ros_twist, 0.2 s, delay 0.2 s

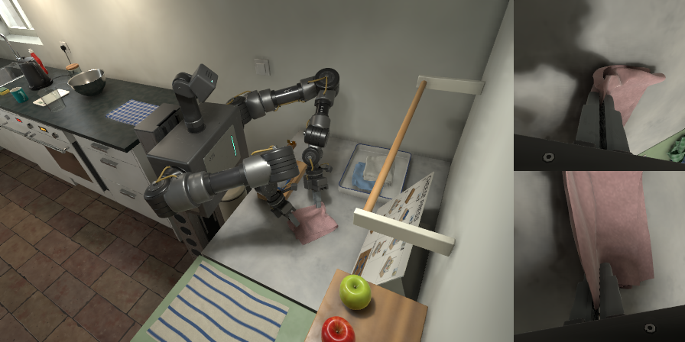R 391 9 29, 52 0 -86, 72 -53 44, 4. L 452 112 48, 21 -43 -88, 73 -53 43, 3. Base. Camera 710 -715 1026, -40 64 -66, 90 41 -14

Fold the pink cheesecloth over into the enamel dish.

right_twist: {linear: {x: 0.040, y: -0.025, z: 0.076}, angular: {x: 0.08, y: 0.04, z: -0.03}}
right_gripper: {position: 0.003}
left_twist: {linear: {x: 0.036, y: -0.022, z: 0.085}, angular: {x: 0.08, y: 0.05, z: -0.02}}
left_gripper: {position: 0.003}
cmd_vel: {linear: {x: 0.000, y: 0.000}, angular: {z: 0.00}}
